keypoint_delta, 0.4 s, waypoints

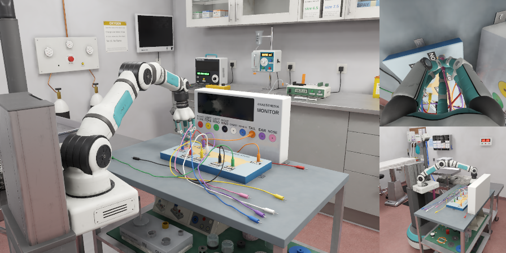R -26 464 1553, 10 99 -3, 94 -10 -31, 7, tips 0 -10 147, 11 -3 147, 7 10 147, -7 9 147, -10 -3 147. Base. Camera 537, -1 26 97, 100 2 0

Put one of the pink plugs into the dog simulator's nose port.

R500518499462504513539495488t500536468i455514449m473462450r528462449l545514449 B500500500
